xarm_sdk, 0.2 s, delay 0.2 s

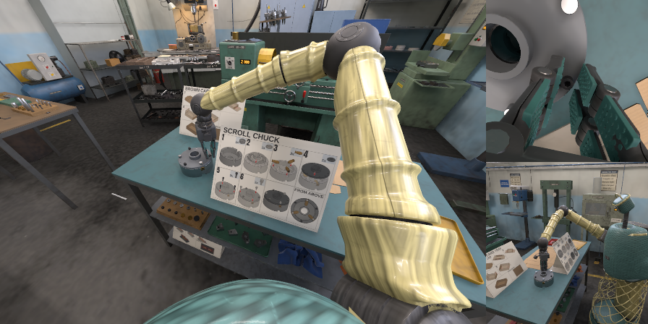R 775 -97 85, 1 1 -100, -1 -100 -1, 19. Base. Head -20 40. Camera 130 -31 554, 72 -27 -64, -35 -94 0
arm.set_servo_cartesian([774.5, -96.7, 84.7, -179.5, -0.6, -0.7])
arm.set_gripper_position(141)
base.move(0.0, 0.0, 0.0)
head.move(-20.4, 40.1)

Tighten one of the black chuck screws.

arm.set_servo_cartesian([773.8, -96.9, 84.5, -179.6, -0.7, 6.1])
arm.set_gripper_position(50)
base.move(0.0, 0.1, 0.0)
